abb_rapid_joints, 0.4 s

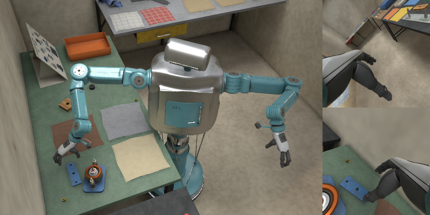R joints 36 96 -51 110 48 -67 95, 383 -582 146, 0 1 -100, 45 -89 0, 83, tips 15 -1 125, 21 95 127, 4 99 126. L joints 119 93 -101 131 64 -85 65, 400 430 282, 0 0 -100, -88 -47 0, 96, tips 15 12 123, 21 -106 124, 4 -106 125. Torso joints 344. Base. Camera 1261 -132 1512, -68 1 -73, -3 100 3
T_ROB_R: MoveAbsJ [35.7,96.4,-50.7,110.3,48.5,-66.8,95.0], vmax, fine, tool0;
T_ROB_R: g_MoveTo 82.9;
T_ROB_R: Set_thumb [15.0,-1.0,124.8];
T_ROB_R: Set_index [20.9,94.8,126.9];
T_ROB_R: Set_middle [4.4,99.0,125.7];
T_ROB_L: MoveAbsJ [119.0,92.9,-100.8,130.8,63.6,-84.6,65.2], vmax, fine, tool0;
T_ROB_L: g_MoveTo 96.0;
T_ROB_L: Set_thumb [15.2,12.0,123.1];
T_ROB_L: Set_index [21.2,-105.7,124.2];
T_ROB_L: Set_middle [4.1,-106.2,125.3];
Set_torso [344.2];
Set_base [0.0,0.0,0.0];

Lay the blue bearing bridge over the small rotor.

T_ROB_R: MoveAbsJ [32.2,91.0,-54.0,106.4,41.2,-63.4,99.8], vmax, fine, tool0;
T_ROB_R: g_MoveTo 68.6;
T_ROB_R: Set_thumb [15.0,6.6,124.5];
T_ROB_R: Set_index [20.9,88.9,125.7];
T_ROB_R: Set_middle [4.4,91.3,125.7];
